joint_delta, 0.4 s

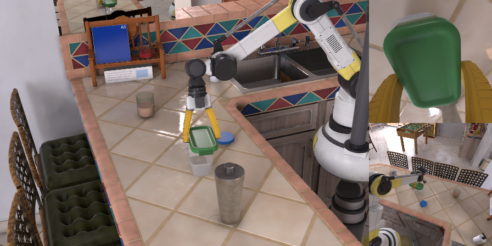R joints -36 37 122 20 90 -90, 481 431 114, -20 27 -94, -81 -59 0, 94. Torso joints 168. Camera -186 1740 1001, 43 -76 -48, -88 -46 -5

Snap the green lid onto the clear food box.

R500521497495500496490
